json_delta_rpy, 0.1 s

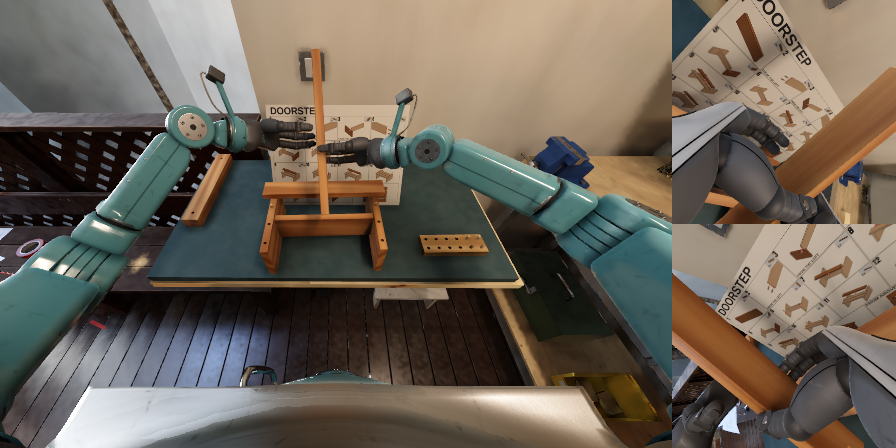R 551 24 292, -3 100 0, 71 2 -71, 46, tips 16 16 124, 21 77 125, 4 77 125. L 578 60 320, 5 -100 0, -70 -3 72, 65, tips 15 -8 124, 21 -86 125, 4 -88 125. Base. Head 0 52. Camera 114 0 583, 62 0 -78, 0 -100 0

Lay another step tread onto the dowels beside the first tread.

{"right": {"grip": 0.32}, "left": {"position": {"x": 0.7, "y": -4.8, "z": 0.4}, "rotation": {"roll": 0.0, "pitch": 0.1, "yaw": 0.2}, "grip": 0.48}}
